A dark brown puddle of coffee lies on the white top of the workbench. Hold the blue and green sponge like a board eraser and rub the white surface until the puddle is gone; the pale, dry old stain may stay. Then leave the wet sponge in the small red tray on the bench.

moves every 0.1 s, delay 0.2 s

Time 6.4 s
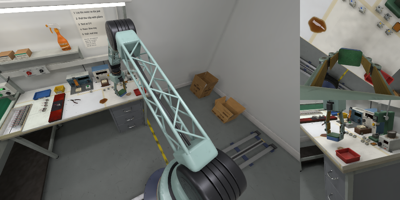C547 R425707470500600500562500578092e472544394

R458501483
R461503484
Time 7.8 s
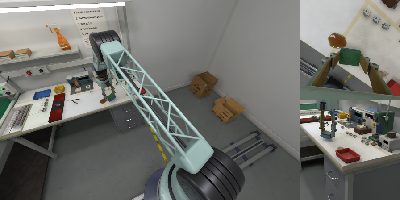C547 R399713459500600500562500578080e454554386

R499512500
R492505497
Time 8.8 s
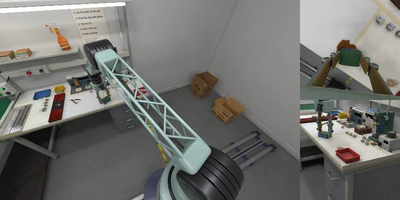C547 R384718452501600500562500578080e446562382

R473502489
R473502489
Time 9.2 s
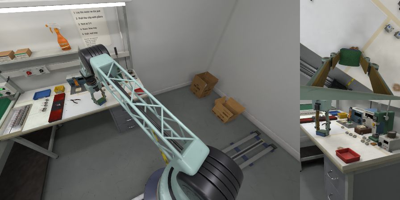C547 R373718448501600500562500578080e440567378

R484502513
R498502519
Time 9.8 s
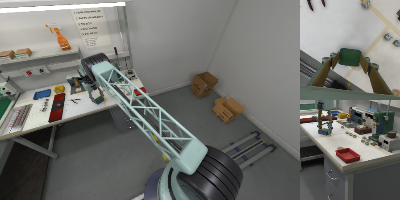C547 R368718454501600499562500579081e438577378

R527501511
R526501511
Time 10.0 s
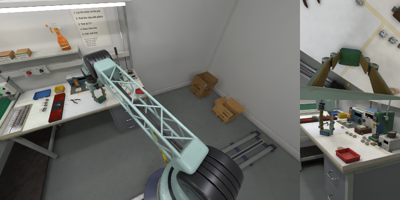C547 R374718456500600500562500579080e441574381

R526501511
R526501511
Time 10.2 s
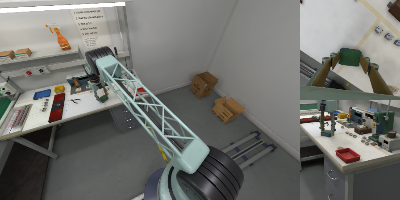C547 R379718459499600500562500578080e444571383

R526501511
R526501512
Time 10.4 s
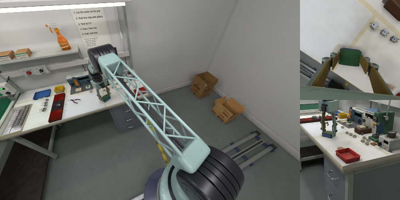C547 R385718461499600500562501578080e447569385

R525501510
R522501509
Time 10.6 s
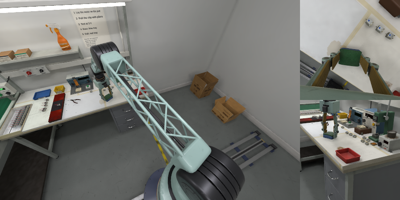C547 R390718463499600500562500578081e450567386

R517501507
R509501504
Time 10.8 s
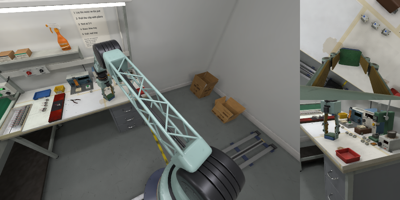C547 R396718465499600500562501578080e453565388

R503501501
hold
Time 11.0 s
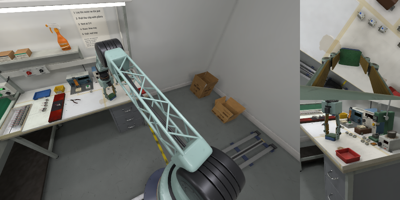C547 R399718467499600500562501578080e455564390

R500501500
R500500500
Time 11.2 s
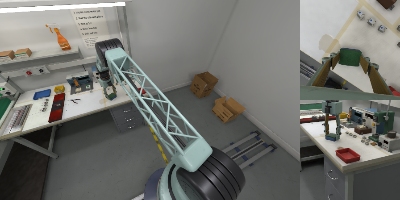C547 R399718467500600500562501578080e456564390

R500492500
R500482500
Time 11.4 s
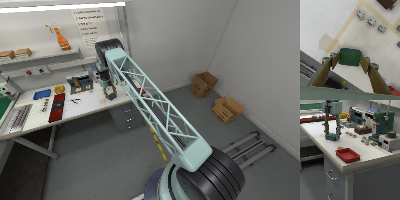C547 R399718467500600500562500578080e456564390

R500470500500502500500
R504463501500504500500
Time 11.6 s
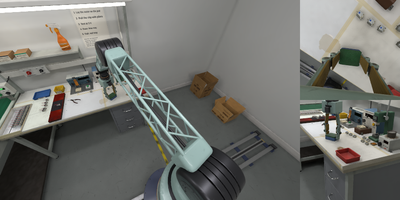C547 R399716467500600500562500578080e456563390

R518464505500505500500
R533472509499506500500
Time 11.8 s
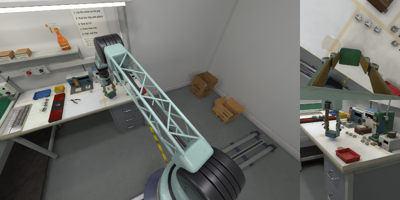C547 R400709467500600500564500577080e457558389

R544485513499507500500
R549495513499507499500
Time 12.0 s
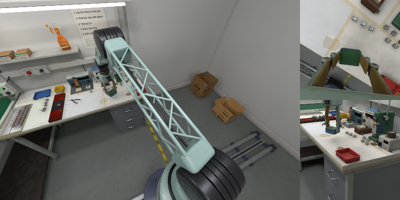C547 R404702468499600501566499575080e459551388

R550499513499507499500
R550500514499507499500
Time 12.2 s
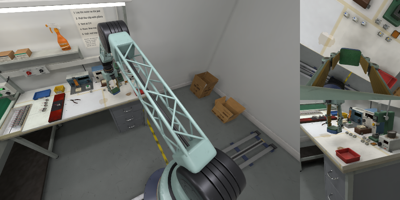C547 R415699471499600501571500571080e465545390

R550499514499507499500
R550500514499506499500
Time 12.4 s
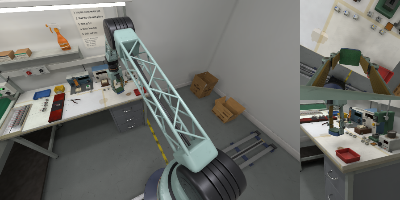C547 R425699474499600501574500567080e471542392

R550500513500506499500
R550500513500507499500
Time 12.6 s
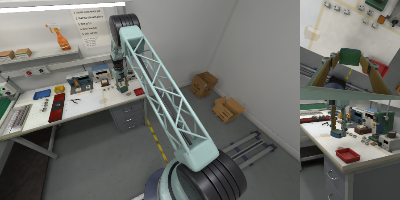C547 R436699477499600500578501563080e478540395

R550499513500507499500
R550500514500507499500
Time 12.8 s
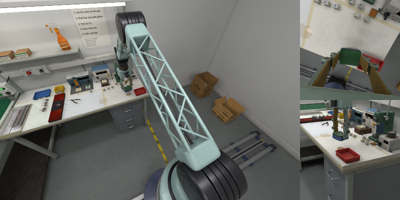C547 R447699479499600500580501559080e484538397

R547500512500507499500
R542502511500507499500
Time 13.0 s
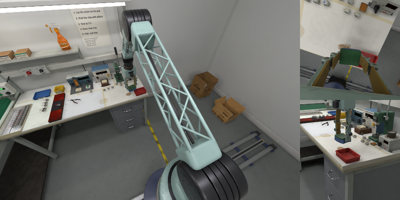C547 R458699482499600500583501555080e491537399

R534505509500506498500
R527508507500506498500
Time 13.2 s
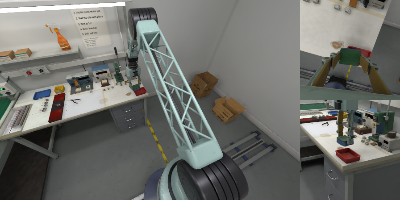C547 R468699485499600500586501550080e497536401

R514511504500505499500
R505511501500504499500
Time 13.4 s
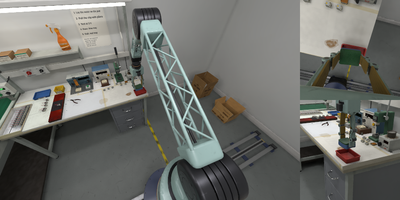C547 R475700487499600500589501546080e502536403

R500507500
R499502500
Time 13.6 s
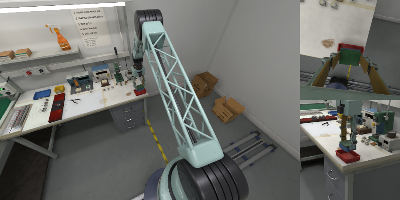C547 R477703487499600500590501543080e504537405

hold
hold
